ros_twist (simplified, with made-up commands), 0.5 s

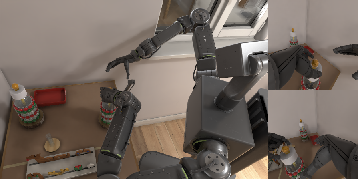R 488 -171 278, 6 70 -71, 100 -9 0, 81, tips 12 -16 100, 18 95 101, 4 95 102, -11 96 98, -24 94 82. L 485 -60 278, 9 -74 -67, -99 -13 1, 31, tips 12 -9 105, 13 -69 105, 6 -37 62, -9 -34 56, -18 -33 50. Base. Camera 322 464 915, 7 -66 -74, -96 -26 14

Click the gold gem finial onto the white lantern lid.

right_twist: {linear: {x: 0.000, y: 0.000, z: 0.000}, angular: {x: 0.00, y: 0.00, z: 0.00}}
right_gripper: {position: 0.081}
right_thumb: {thumb_x: 0.000, thumb_y: 0.000, thumb_z: 0.000}
right_index: {index_x: 0.000, index_y: 0.000, index_z: 0.000}
right_middle: {middle_x: 0.000, middle_y: 0.000, middle_z: 0.000}
right_ring: {ring_x: 0.000, ring_y: 0.000, ring_z: 0.000}
right_little: {little_x: 0.000, little_y: 0.000, little_z: 0.000}
left_twist: {linear: {x: 0.001, y: 0.000, z: -0.001}, angular: {x: 0.00, y: 0.00, z: 0.00}}
left_gripper: {position: 0.023}
left_thumb: {thumb_x: 0.000, thumb_y: -0.013, thumb_z: 0.000}
left_index: {index_x: 0.000, index_y: 0.010, index_z: 0.000}
left_middle: {middle_x: 0.000, middle_y: 0.000, middle_z: 0.000}
left_ring: {ring_x: 0.000, ring_y: 0.000, ring_z: 0.000}
left_little: {little_x: 0.000, little_y: 0.000, little_z: 0.000}
cmd_vel: {linear: {x: 0.000, y: 0.000}, angular: {z: 0.000}}
